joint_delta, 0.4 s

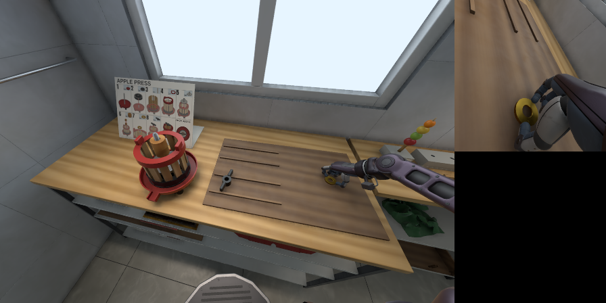R joints 66 79 -86 77 119 -41 -50, 470 -440 10, 0 0 -100, 87 50 0, 21, tips 13 16 90, 14 62 91, 5 37 54, -8 34 50, -18 33 45. Torso joints 602. Base. Camera 132 -7 527, 71 -3 -70, -4 -100 0

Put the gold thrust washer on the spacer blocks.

R511506506507489487514485t501502500i500496499m500500501r499502498l500501499 B500500500
